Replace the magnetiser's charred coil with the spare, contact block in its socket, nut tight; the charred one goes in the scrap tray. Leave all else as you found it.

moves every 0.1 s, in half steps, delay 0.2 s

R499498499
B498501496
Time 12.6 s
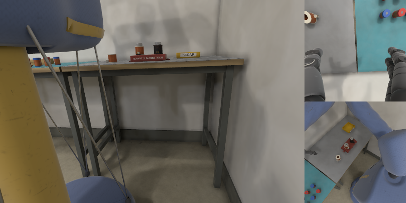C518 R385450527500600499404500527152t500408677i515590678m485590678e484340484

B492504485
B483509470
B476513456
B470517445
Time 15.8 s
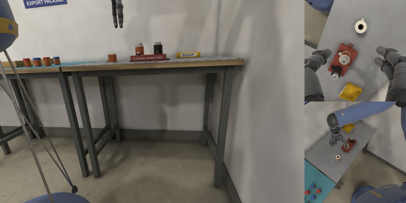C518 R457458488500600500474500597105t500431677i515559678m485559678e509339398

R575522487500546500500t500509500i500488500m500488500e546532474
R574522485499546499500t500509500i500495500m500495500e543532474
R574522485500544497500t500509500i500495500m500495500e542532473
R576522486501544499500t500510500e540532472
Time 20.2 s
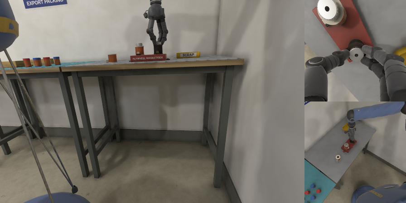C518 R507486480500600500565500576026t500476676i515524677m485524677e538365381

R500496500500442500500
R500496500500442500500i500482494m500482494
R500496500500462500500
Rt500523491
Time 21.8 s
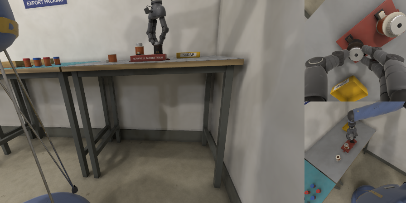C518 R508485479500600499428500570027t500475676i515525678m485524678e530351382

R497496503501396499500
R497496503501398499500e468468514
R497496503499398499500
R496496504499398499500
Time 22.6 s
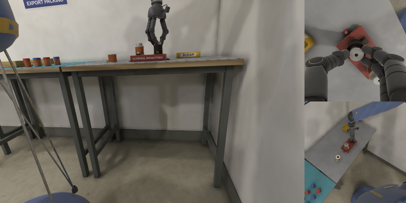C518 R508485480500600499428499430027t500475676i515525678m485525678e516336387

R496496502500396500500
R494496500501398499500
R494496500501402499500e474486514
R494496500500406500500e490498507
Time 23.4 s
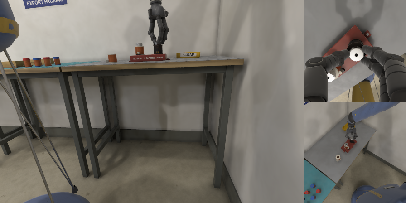C518 R507485480500600500565500424027t500475676i515525678m485525678e503326392

R496496499501408499500e504506501
R497496497501408499500e504506501
R499496499499406499500e504506504
R499496499499408499500e504508504
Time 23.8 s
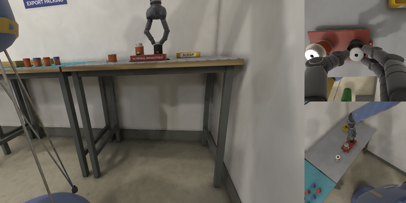C518 R507485480500600500599500485027t500475676i515525678m485525678e503326391

R499496499500408500500e504506501
R499496499500432500500e504506501
R499496501500470500500
R499496501
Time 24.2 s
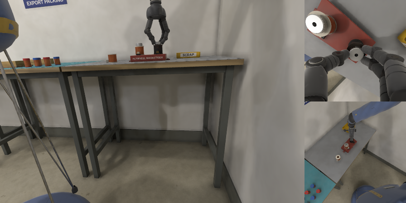C518 R507485480500600500586500551027t500475676i515525678m485525678e503326391

hold
Rt500516494i500488496m500488496
R497496500500506500500t500508497i500494498m500494498e514514500
R497496500500514500500t500499500i500501500m500501500e524520495
R497496500500542500500t500498500i500501500m500501500
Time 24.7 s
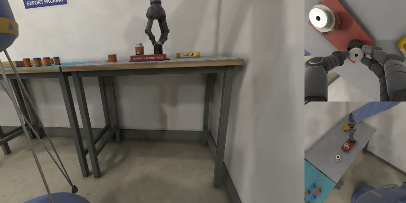C518 R507485480500600500582500557027t500475676i515525678m485525678e504326391

R496496502500578500500t500498500i500503500m500503500
R497498500500598500500t500497500i500504500m500503500
R499500501500602500500t500496500i500504500m500504500
R497498503500602500500t500496500i500503500
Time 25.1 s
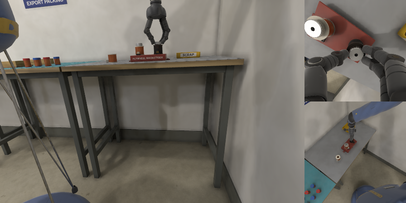C518 R506485480500600500596500527032t500473676i515526678m485527678e510330389

R497498503500602500500e534538496
R499498501500604500500
R499498501500604500500
R500500500500602500500
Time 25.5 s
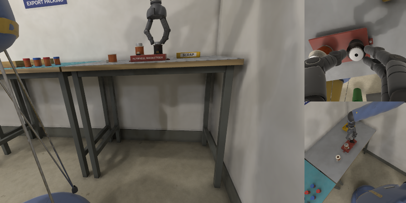C518 R507485480500600500587500451040t500468676i515531678m485531678e519338386

R500498500500602500500e528538496
R499498501500602500500
R497498500500600500500
R499500499500598500500
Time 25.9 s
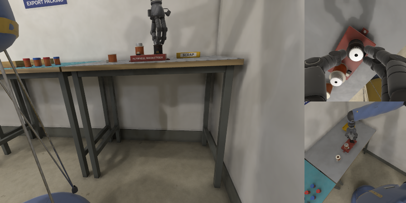C518 R507485481500600500527500404041t500468676i515531678m485531678e526346384

R500498500500598500500e520536499
R499498499500598500500
R497498497499598499500
R499498499500598500500
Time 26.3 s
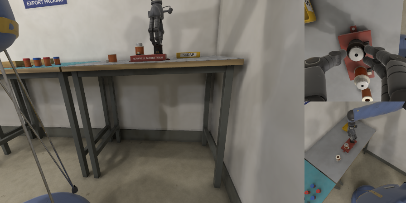C518 R508485481500600500453500412041t500468676i515531678m485531678e532354382

R499498499500598500500e515532498
R498498496500598500500
R496498499500596500500
R497498497500598500500
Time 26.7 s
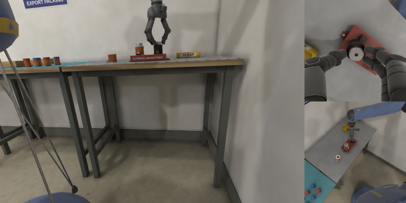C518 R508485480500600500405500468041t500468676i515531678m485531678e536361381

R499498499500598500500e511530500
R496498499500598500500
R496498499500598500500
R496498499500596500500e510532501
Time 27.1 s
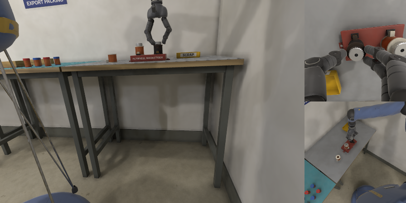C518 R508485480500600500408500540041t500468676i515531678m485531678e539368380

R496498499500594500500
R493498499500594500500
R493498499500594500500e507528501
R497498500500580500500
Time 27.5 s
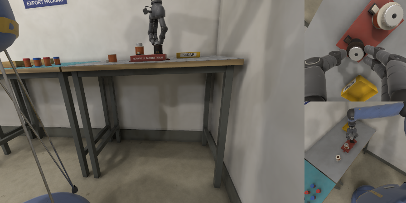C518 R508485479500600500459500591041t500468676i515531678m485531678e541374380

R497498500500542500500
hold
hold
hold
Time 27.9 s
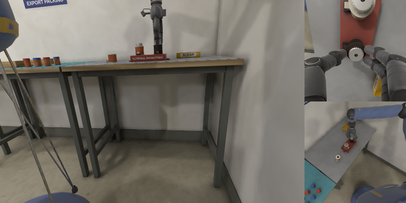C518 R507485479500600500513500599041t500468676i515531678m485531678e543379380

Rt500505500i500495500m500495500e496490502
R497498500501498499500
R497496500501492499500t500505500i500495500m500495500e496488502
R499498499500482500500t500505500i500495500m500495500
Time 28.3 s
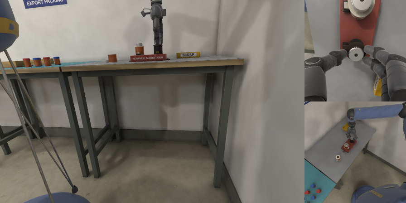C518 R507485479500600500512500599036t500470676i515529678m485529678e542377380

R499498499500452500500t500502500i500499500m500499500
R500498500499420499500t500504499i500497499m500497499e492484506
R499498501499404499500t500508497i500493498m500494498
R497498500500402500500t500511496i500490497m500492497e490478505
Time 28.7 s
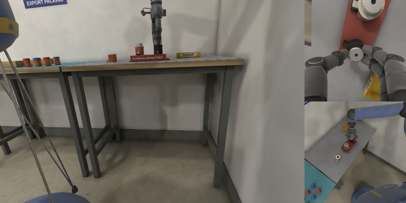C518 R507485479500600500485500599030t500473677i515526678m485526678e542375379

R499496501500402500500
R499496501499402499500t500511496i500490497m500492497e486472506
R499496501499404499500m500492498
R499496501499402499500e486472506
